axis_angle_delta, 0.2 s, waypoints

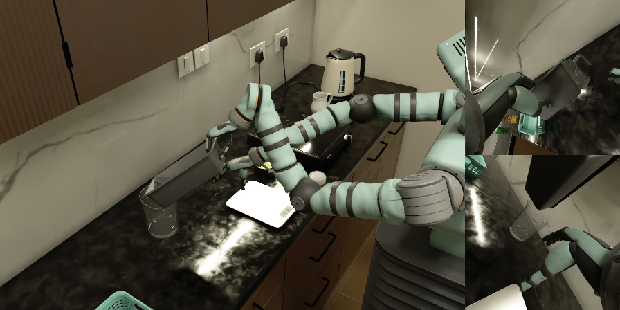R 636 157 128, 28 22 -93, 74 57 36, 81, tips 13 -10 103, 18 89 104, 3 90 105. L 586 267 315, -5 19 -98, -83 -56 -7, 0, tips 12 -33 103, 17 -46 103, 3 -43 105. Camera -65 1087 1023, 49 -67 -56, -82 -58 -2

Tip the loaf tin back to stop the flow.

right position: -0.1 0.0 0.0; thumb: 0.0 0.0 0.0; index: 0.0 0.0 0.0; middle: 0.0 0.0 0.0
left position: 0.0 0.0 0.2; rotation: 0.50 -0.87 0.02 1.1; thumb: 0.7 -3.5 -2.3; index: -0.1 0.9 -0.3; middle: 0.2 2.0 -1.6
